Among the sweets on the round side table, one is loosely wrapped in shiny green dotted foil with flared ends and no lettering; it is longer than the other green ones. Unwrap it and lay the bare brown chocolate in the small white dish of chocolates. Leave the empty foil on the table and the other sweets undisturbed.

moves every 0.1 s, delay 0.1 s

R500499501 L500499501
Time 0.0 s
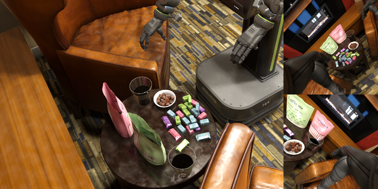C549 R478731515500600500412500453080t513490603i518589604m503590605r489590602l476588586e488660596 L558706460500600500588500547081t513510603i518411604m503410605r489410602l476412586e653674475

Lm500501500
Li498500500m500516499r500509501l500502501
Li497500500m500537488r500536496l502520506
Li496500500m501546468r502553473l505545497
Lm502534464r502542457l506550473
Li498500500m501514475r502518463l503530461
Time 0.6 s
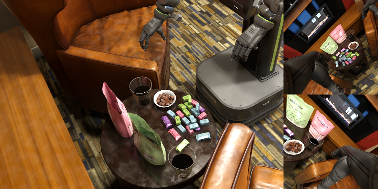C549 R478731515500600500412500453080t513490603i518589604m503590605r489590602l476588586e488660596 L558706460500600500588500547064t513510603i514411604m504456583r490459586l480448588e653674475

Ll502509470
Lm500501495l500500487
Li500501500m500500496r500499496
L492508495498504500500t500494501i500506501
L477521484496509500500t500489501i500511501
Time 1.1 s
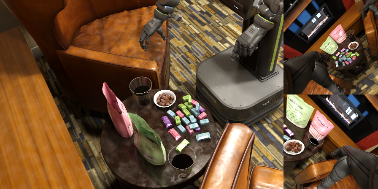C549 R478731515500600500412500453080t513490603i518589604m503590605r489590602l476588586e488660596 L558706460500600500588500547060t513510603i513413604m505463563r491466556l482468551e653674475

L464533474494515500500t500488501i500514501
L457539469494517500500t500488500i500513500
L455541468493518500500t500488500i500512500
L455541468492518500500t500488500i500507500
L455542468492518501500t500495500i500505500
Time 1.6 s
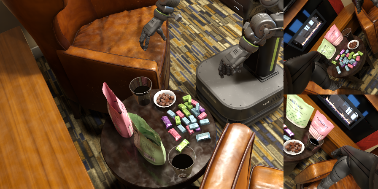C549 R478731514500600500412500453080t513490603i518589604m503590605r489590602l476588586e488660596 L543720448500600493596502527031t513491605i513433605m505463563r491466555l482468551e642683462

L455542468492518501500t500497500i500504500
L454542468492518501500t500498500
L454541468492518500500t500497500
L454542468492518500500t500496499i500505499m500500499l501499499
L454541468491519500500t501487498i501514498m500500497r500500498l501499498
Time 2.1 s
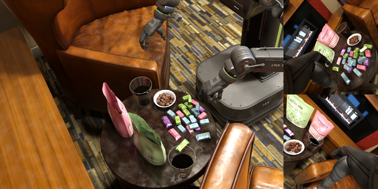C549 R478731514500600500412500453080t513490603i518589604m503590605r489590602l476588586e488660597 L524737433497599484600503501023t513485605i513437605m505463563r491466555l482468551e623708451

L455542468491519500500t500497500i500503500m501500500r500501500l500500499
L455541468491519501500t499503501i499495501m500500501l500500501
L455541467492518501500t499506501r500500501l500500501
L455541467492518501500
L463532475493514500500
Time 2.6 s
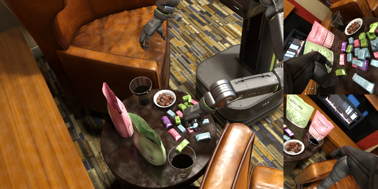C549 R478731515500600500412500453080t513490603i518589604m503590605r489590602l476588586e488660597 L506755418491597475596502473020t512483605i513438605m505463562r492466555l482467550e600724452

L478519486495509500500
hold
hold
hold
hold
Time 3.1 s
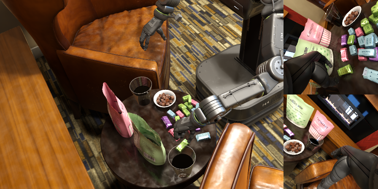C549 R478731515500600500412500453080t513490603i518589604m503590605r489590602l476588586e489660597 L498762412489595472593500463021t512484605i513438606m505463562r492466555l482467550e585726454

hold
hold
L500498502
L500497502
hold
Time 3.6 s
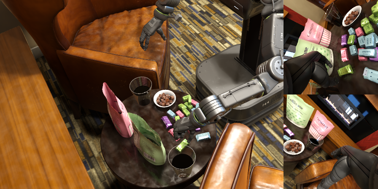C549 R478731515500600500412500453080t513490603i518589604m503590605r489590602l476588586e488660597 L498762412489595471593500464021t512484605i513438606m505463562r492466555l482467550e585726454

hold
hold
L501501502
L500512504499500500500
L500524507
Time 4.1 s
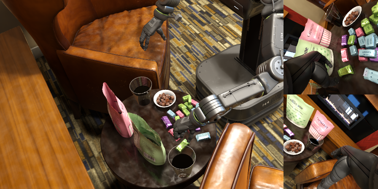C549 R478731514500600500412500453080t513490603i518589604m503590605r489590602l476588586e488660597 L498762413489595471593500464021t512484605i513438606m505463562r492466555l482467550e586726454

L500531506
L500530504
L500520502
hold
hold
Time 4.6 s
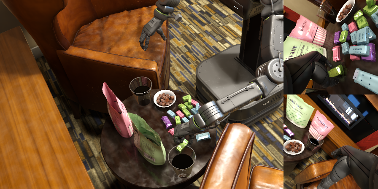C549 R478731514500600500412500453080t513490603i518589604m503590605r489590602l476588586e488660597 L498773414489595471593500463021t512484605i513438606m505463562r492466555l482467550e586731456

L501500501t500496500i500504500
Lt500494500i500506500
L501499501t500494500i500506500
Lt500495500i500506500
Lt500495500i500506500
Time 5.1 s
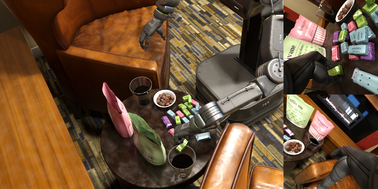C549 R478731514500600500412500453080t513490603i518589604m503590605r489590602l476588586e488660597 L498773414489595471593500464012t512478605i513443606m505463562r492466555l482467550e586731456

Lt500496500i500506500
Lt500495500i501507500
Lt500494500i501508500
Lt500493499i500505499
R501500501 Lt500493500i500502499
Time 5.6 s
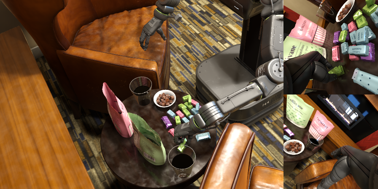C549 R478731515500600500412500453080t513490603i518589604m503590605r489590602l476588586e488660597 L498773414489595471593500464003t512472605i513451607m505463562r492466555l482467550e586731456

Lt501493500
Lt501493500
Lt501492499
Lt501494498i501506499
Lt502492497i502509497m500500498r500500498l500500498
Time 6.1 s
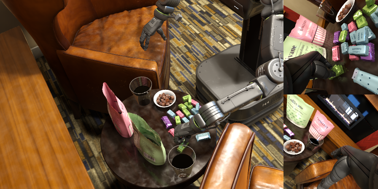C549 R478731515500600500412500453080t513490603i518589604m503590605r489590602l476588586e488660596 L498773414489595471593500464000t511466605i513451606m505463562r492466555l482467550e586731456

L501500501t502492497i502510497m500500497
Lr500500497l501500498
L502500500t502490497m500500497l501500498
L502500500r500500498
L502500500
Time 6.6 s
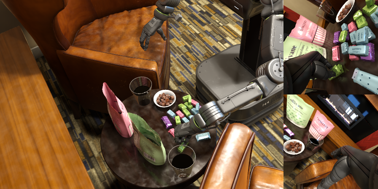C549 R478731515500600500412500453080t513490603i518589604m503590605r489590602l476588586e488660596 L498773414489595471593500463000t511466605i514452606m505463558r492466552l482467547e586731456

L502500500m500500498r500499498l500499498
L502500500
L502500500
hold
hold
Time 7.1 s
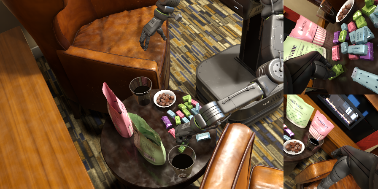C549 R478731515500600500412500453080t513490603i518589604m503590605r489590602l476588586e488660596 L499773414489595471593500464000t512466605i514452606m505463556r492465550l482466545e586731456

hold
L504498499500493500500
L507497497500487500500e512497496
L509496496500482500500
L509496496500480501500
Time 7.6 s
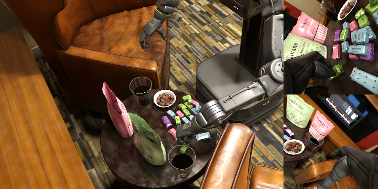C549 R478731514500600500412500453080t513490603i518589604m503590605r489590602l476588586e489660596 L500772413491595470596500472000t512464605i514454606m505463556r492465550l482466545e588731456

L508494497500480501500r500499499
L506492498500481500500
L500486501500487500500
L494481503
L489476506t501493498i500507498
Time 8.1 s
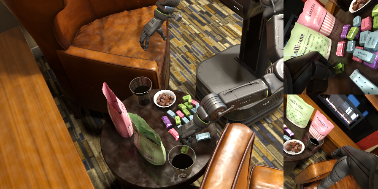C549 R478731515500600500412500453080t513490603i518589604m503590605r489590602l476588586e489660597 L502769412499595469600500497000t512464605i514454606m505463556r492465549l482466545e593730454

L487476507t501494498i500506498r500500501
L490482506m500500501l500500501
L495490504
hold
Lr500501500
